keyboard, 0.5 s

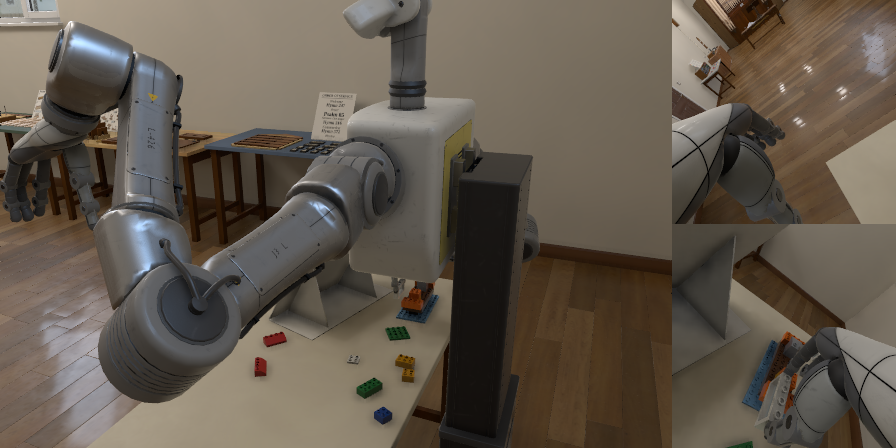R 180 777 1575, 0 100 0, 45 0 89, 37, tips 13 14 134, 16 87 135, 7 48 68, -11 47 60. L -379 250 738, 0 100 0, 92 0 -40, 104, tips 9 10 133, 25 -112 135, 6 -113 135, -11 -113 131. Base. Camera 917, -1 34 94, 100 2 0

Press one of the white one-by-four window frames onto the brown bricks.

R> d80 r7 w71 q1 x15 L> d1 w1
